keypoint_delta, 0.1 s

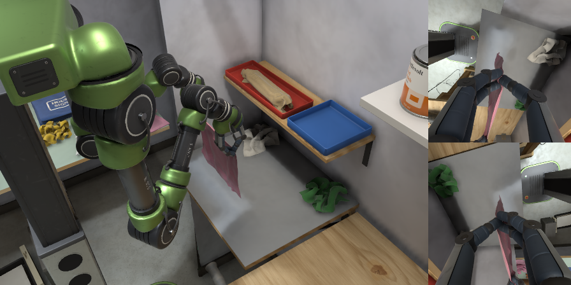R 0 815 934, 7 100 4, -91 8 -41, 0, tips 0 -5 144, 12 4 147, -12 4 146. L -107 818 1114, 8 100 4, 78 -9 62, 0, tips 0 8 144, 12 -4 146, -12 -4 146. Base. Camera 1997, -4 64 77, 100 7 0

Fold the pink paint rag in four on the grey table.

R495509498t500519489i500484492m500484492 L495509498t500481490i500515492m500514493 B500500500
